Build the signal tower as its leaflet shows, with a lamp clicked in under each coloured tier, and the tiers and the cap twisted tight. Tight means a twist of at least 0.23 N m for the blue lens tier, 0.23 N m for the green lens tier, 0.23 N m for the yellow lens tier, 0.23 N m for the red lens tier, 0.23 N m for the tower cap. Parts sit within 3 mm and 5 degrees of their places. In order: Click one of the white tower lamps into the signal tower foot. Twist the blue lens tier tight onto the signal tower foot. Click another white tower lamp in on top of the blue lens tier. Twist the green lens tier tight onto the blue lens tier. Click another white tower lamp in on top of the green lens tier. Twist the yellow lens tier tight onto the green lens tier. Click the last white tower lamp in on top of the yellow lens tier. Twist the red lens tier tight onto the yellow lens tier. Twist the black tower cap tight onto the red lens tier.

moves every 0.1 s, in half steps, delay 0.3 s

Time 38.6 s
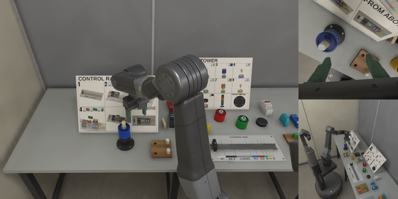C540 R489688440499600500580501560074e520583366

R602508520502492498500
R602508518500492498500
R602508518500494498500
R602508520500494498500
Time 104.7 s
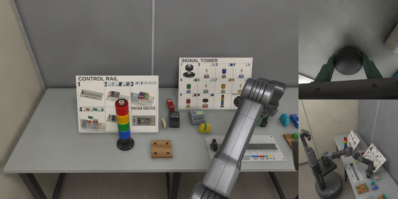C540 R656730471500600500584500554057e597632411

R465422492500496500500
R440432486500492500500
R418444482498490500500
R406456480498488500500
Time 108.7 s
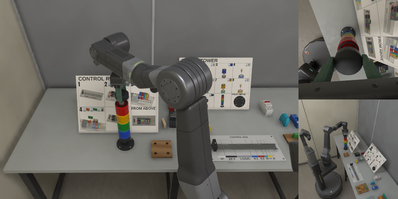C540 R470654436500600500517500599057e520581358

hold
hold
hold
hold
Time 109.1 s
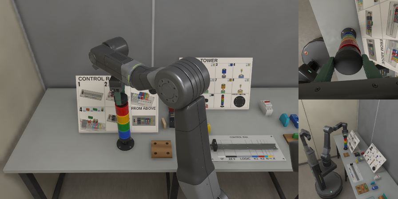C540 R470658436500600500515500599057e519581359

R502498498
R504498499
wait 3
R500512500
R500524502
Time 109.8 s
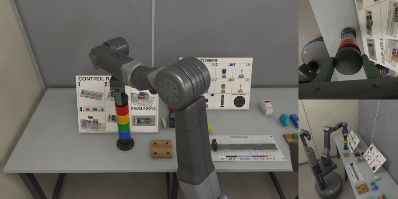C540 R470658436500600500515500599057e519581359

R500524500
R500516500500504500500
R500506498500528500500
R500506498500558500500
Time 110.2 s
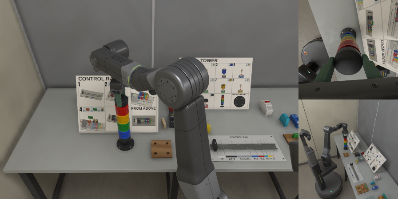C540 R470661436500600500515500599057e518581360

R500506498500584500500
R502506498500602500500
R500504498500608500500
R500504498500608500500
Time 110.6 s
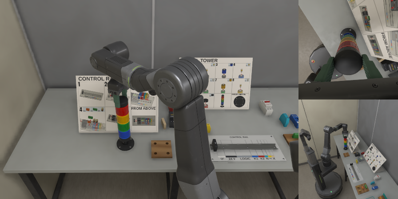C540 R470662436500600500544500590057e518581360

R500504498500602500500
R500504498500592500500
R500502498500574500500
R500502498500556500500
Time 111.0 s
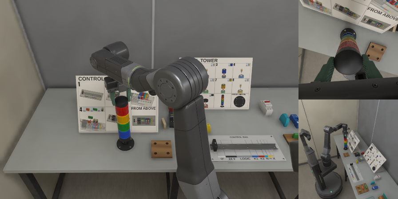C540 R470662436500600500595500530057e518582360

R501502496500538500500
R501502496500524500500
R500502498498516500505
R500502498
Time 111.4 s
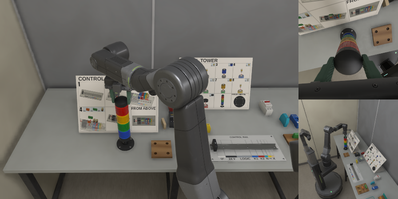C540 R470663436500600500598500482057e518582360

hold
hold
hold
hold
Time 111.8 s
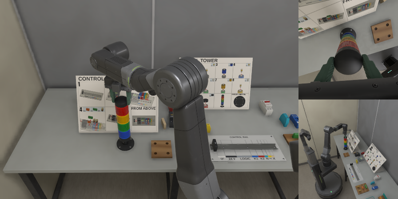C540 R470663436500600500597500476057e518582360

R500498498500500500500
hold
hold
hold
R502498498500500500513
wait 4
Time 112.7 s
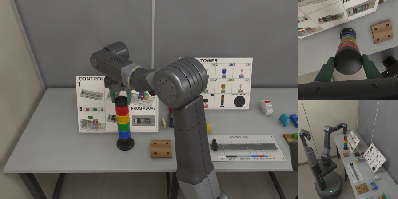C540 R470663436500600500597500476057e518582360

R500500498
R500492498500502500520
R500472498500506502500
R503452496
R505434495
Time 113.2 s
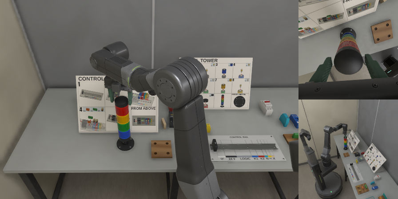C540 R470663436501600500597499476080e518582360

R511430484
R526446464
R537466448
R542478442
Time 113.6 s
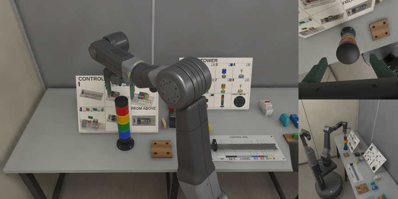C540 R470651435500600500596500473090e520581358

R540484446
R529490458
R519494475
R508498489
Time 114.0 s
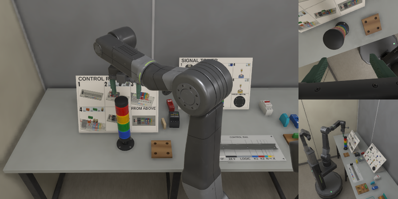C540 R478644424499600500596500473090e528577349

hold
hold
hold
hold
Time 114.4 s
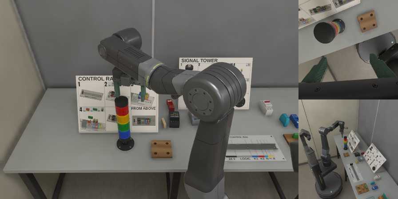C540 R482643420500600500596500473090e533576343

hold
hold
hold
hold
